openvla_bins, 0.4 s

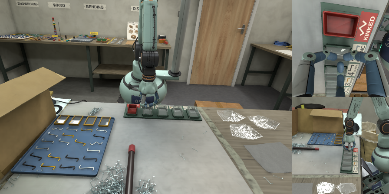R 6 50 896, -4 88 47, 42 -41 81, 17, tips 0 -17 133, 14 8 132, -14 8 132. Base. Camera 488, 4 -89 -45

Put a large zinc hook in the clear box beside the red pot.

126 114 119 128 131 130 34 128 128 128 128 128 128 128 128 128 128 128 128
